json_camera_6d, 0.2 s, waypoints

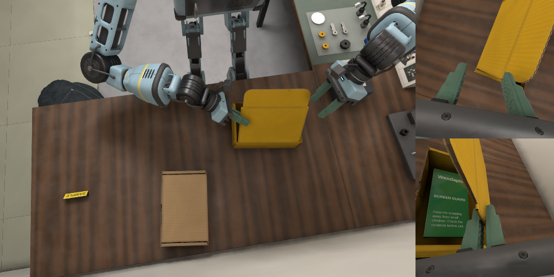R 120 -57 908, 82 41 40, 6 64 -77, 6. L 321 -95 811, -43 54 72, -18 -84 52, 51. Base. Camera 1008, 1 -26 -96
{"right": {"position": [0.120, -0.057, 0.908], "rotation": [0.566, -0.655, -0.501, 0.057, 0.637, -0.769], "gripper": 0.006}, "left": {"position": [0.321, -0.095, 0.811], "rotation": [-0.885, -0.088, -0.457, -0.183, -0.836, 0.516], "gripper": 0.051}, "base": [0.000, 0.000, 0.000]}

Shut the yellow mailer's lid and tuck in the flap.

{"right": {"position": [0.120, -0.057, 0.908], "rotation": [0.564, -0.651, -0.509, 0.053, 0.643, -0.764], "gripper": 0.000}, "left": {"position": [0.285, -0.096, 0.809], "rotation": [-0.941, -0.053, -0.335, -0.125, -0.864, 0.489], "gripper": 0.051}, "base": [0.000, -0.001, 0.000]}
